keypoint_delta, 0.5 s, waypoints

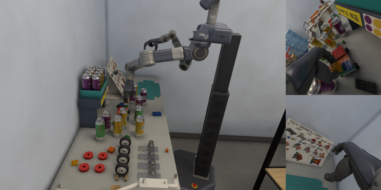R 80 374 1756, -35 93 11, -89 -37 26, 73, tips 15 2 124, 24 91 125, 7 91 126, -10 41 66, -22 39 59. L -79 635 1288, 0 100 0, 0 0 100, 25, tips 14 -25 124, 22 -65 126, 7 -66 125, -10 -43 56, -22 -42 51. Base. Camera 1568, 3 42 91, 100 -6 0

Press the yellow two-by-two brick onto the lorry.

R499500500505501499497499502t500500500i500500500m500501500r500500500l500500499 L500515499500500486502500515t505462484i498523491m499517493r500501500l500500500 B500500500
